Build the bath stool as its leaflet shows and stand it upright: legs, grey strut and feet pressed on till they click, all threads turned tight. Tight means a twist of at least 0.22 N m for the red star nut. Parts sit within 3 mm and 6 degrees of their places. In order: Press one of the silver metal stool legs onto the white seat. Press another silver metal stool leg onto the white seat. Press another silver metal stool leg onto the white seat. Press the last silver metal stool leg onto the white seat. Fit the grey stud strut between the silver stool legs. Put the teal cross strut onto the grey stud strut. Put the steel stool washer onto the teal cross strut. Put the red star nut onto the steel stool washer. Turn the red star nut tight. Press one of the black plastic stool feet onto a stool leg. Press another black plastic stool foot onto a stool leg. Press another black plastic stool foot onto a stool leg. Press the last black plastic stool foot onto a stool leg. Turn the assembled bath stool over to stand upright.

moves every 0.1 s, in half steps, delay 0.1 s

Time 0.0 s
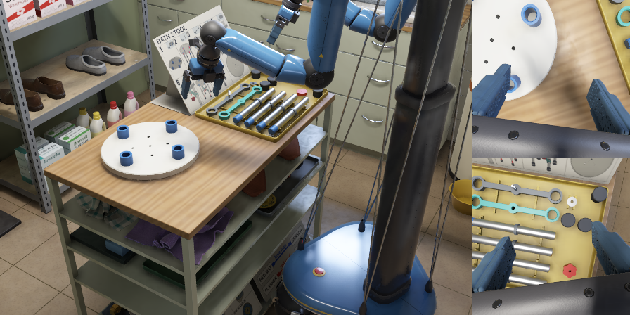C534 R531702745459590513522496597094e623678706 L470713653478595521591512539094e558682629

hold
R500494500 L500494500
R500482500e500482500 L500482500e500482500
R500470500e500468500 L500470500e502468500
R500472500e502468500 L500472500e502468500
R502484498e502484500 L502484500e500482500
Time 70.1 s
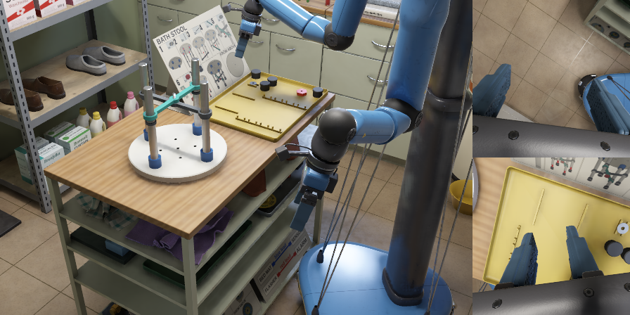C534 R502712728473596499510504599037e580675681 L533707498470595493516512598094e601677559

R548574603503540494500
R542578600504538497500
R537582595504536499500
R530584582506530499500
R520582567506524501500
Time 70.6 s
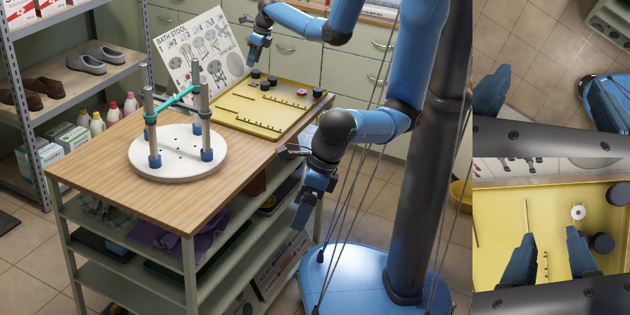C534 R514734755477597508544503590037e580674688 L533707498470595493516512598094e601677559

R511574546506516501500
R505564527504508500500
R501538512
R500512502502502500500
hold
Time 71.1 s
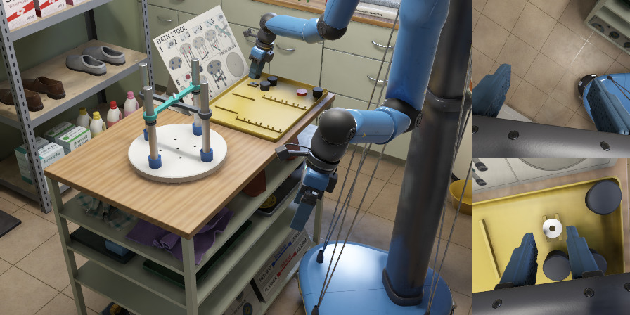C534 R516750764478597513553501585037e577672695 L533707498470595493516512598094e601677559

hold
R498508502
R496518503
R495524505
R496526503
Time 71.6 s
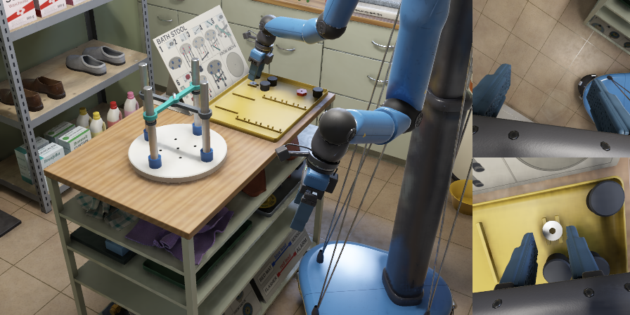C534 R516752764478597514554500584037e576671695 L533707498470595493516512598094e601677559

R498526504
R498522502502498500500
R498518502
R498512502500500500500
R500506500
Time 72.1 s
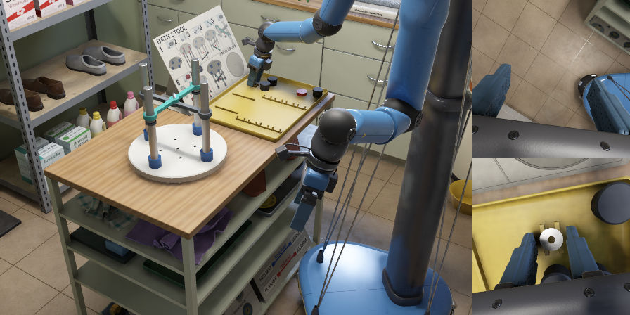C534 R515759765478596514553500585037e573670699 L533707498470595493516512598094e601677559

R500504500
hold
hold
R500498498500500500463
hold
R502500500
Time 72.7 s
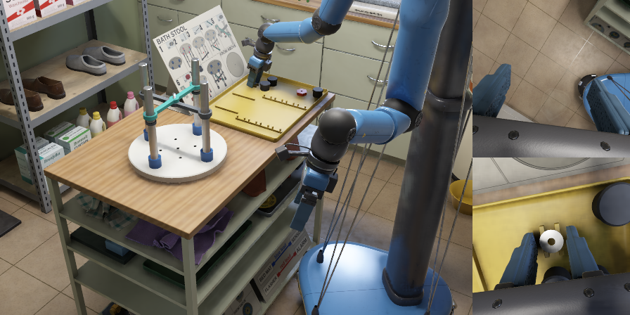C534 R515760765478597514553500585037e573669699 L533707498470595493516512598094e601677559

hold
hold
hold
hold
hold
R495472489500494500500
